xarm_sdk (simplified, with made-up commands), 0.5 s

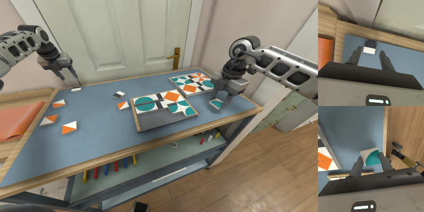R 513 -177 73, 0 -1 -100, -80 -60 0, 47. L 564 589 99, 27 15 -95, 50 -87 0, 52. Base. Head 10 42. Camera 122 14 367, 73 13 -67, 17 -98 0
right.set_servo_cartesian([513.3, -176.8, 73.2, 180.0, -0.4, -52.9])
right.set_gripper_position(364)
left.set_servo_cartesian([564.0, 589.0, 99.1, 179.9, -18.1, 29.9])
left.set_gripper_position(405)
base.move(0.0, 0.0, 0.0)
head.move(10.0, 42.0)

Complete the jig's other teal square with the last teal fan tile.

right.set_servo_cartesian([452.4, -77.5, 73.7, 180.1, 0.2, -58.0])
right.set_gripper_position(288)
left.set_servo_cartesian([563.9, 589.2, 98.8, 179.8, -18.1, 29.9])
